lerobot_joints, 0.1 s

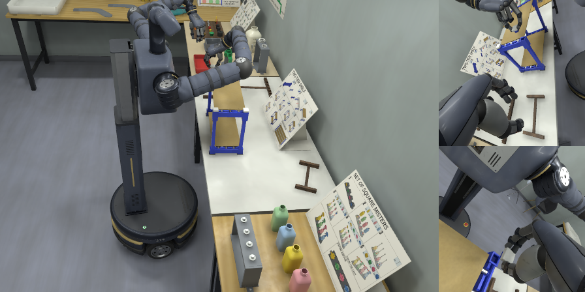R joints 104 -3 -87 77 142 -84 -92, 353 155 323, 1 19 -98, -98 19 3, 20, tips 15 27 124, 24 63 125, 7 62 126, -10 43 56, -22 41 51. L joints 66 108 -50 103 134 -87 -62, 328 471 338, 1 0 -100, -43 90 -1, 37, tips 15 -21 125, 24 -72 125, 6 -73 125, -10 -40 66, -22 -39 60. Torso joints 652. Base. Camera -127 -1542 1222, 24 73 -63, 96 -25 8
{"right_j1.pos": 104.0, "right_j2.pos": -2.7, "right_j3.pos": -87.2, "right_j4.pos": 77.2, "right_j5.pos": 141.9, "right_j6.pos": -84.3, "right_j7.pos": -92.1, "right_grip.pos": 21, "right_thumb_x.pos": 14.8, "right_thumb_y.pos": 27.1, "right_thumb_z.pos": 124.1, "right_index_x.pos": 23.5, "right_index_y.pos": 62.8, "right_index_z.pos": 125.3, "right_middle_x.pos": 7.0, "right_middle_y.pos": 61.8, "right_middle_z.pos": 125.5, "right_ring_x.pos": -9.9, "right_ring_y.pos": 42.7, "right_ring_z.pos": 55.7, "right_little_x.pos": -21.7, "right_little_y.pos": 41.3, "right_little_z.pos": 50.7, "left_j1.pos": 65.7, "left_j2.pos": 107.9, "left_j3.pos": -49.8, "left_j4.pos": 102.5, "left_j5.pos": 134.5, "left_j6.pos": -87.5, "left_j7.pos": -62.3, "left_grip.pos": 39, "left_thumb_x.pos": 14.7, "left_thumb_y.pos": -20.5, "left_thumb_z.pos": 124.8, "left_index_x.pos": 23.9, "left_index_y.pos": -72.4, "left_index_z.pos": 125.3, "left_middle_x.pos": 6.0, "left_middle_y.pos": -73.2, "left_middle_z.pos": 125.4, "left_ring_x.pos": -9.8, "left_ring_y.pos": -39.9, "left_ring_z.pos": 65.8, "left_little_x.pos": -21.6, "left_little_y.pos": -38.7, "left_little_z.pos": 59.8, "t1.pos": 652.1, "forward.pos": 0.0, "left.pos": 0.0, "turn_left.pos": 0.0}

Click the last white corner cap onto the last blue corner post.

{"right_j1.pos": 101.6, "right_j2.pos": -4.5, "right_j3.pos": -87.9, "right_j4.pos": 76.8, "right_j5.pos": 139.6, "right_j6.pos": -84.4, "right_j7.pos": -94.7, "right_grip.pos": 6, "right_thumb_x.pos": 16.3, "right_thumb_y.pos": 53.3, "right_thumb_z.pos": 115.0, "right_index_x.pos": 21.3, "right_index_y.pos": 50.8, "right_index_z.pos": 121.2, "right_middle_x.pos": 5.5, "right_middle_y.pos": 45.9, "right_middle_z.pos": 117.7, "right_ring_x.pos": -10.0, "right_ring_y.pos": 43.0, "right_ring_z.pos": 55.3, "right_little_x.pos": -21.3, "right_little_y.pos": 41.3, "right_little_z.pos": 50.8, "left_j1.pos": 65.7, "left_j2.pos": 108.0, "left_j3.pos": -49.8, "left_j4.pos": 102.6, "left_j5.pos": 134.5, "left_j6.pos": -87.4, "left_j7.pos": -62.3, "left_grip.pos": 39, "left_thumb_x.pos": 14.6, "left_thumb_y.pos": -20.6, "left_thumb_z.pos": 124.8, "left_index_x.pos": 23.9, "left_index_y.pos": -73.1, "left_index_z.pos": 125.3, "left_middle_x.pos": 6.0, "left_middle_y.pos": -73.3, "left_middle_z.pos": 125.4, "left_ring_x.pos": -9.8, "left_ring_y.pos": -39.9, "left_ring_z.pos": 65.7, "left_little_x.pos": -21.4, "left_little_y.pos": -38.7, "left_little_z.pos": 59.9, "t1.pos": 652.2, "forward.pos": 0.0, "left.pos": 0.0, "turn_left.pos": 0.0}
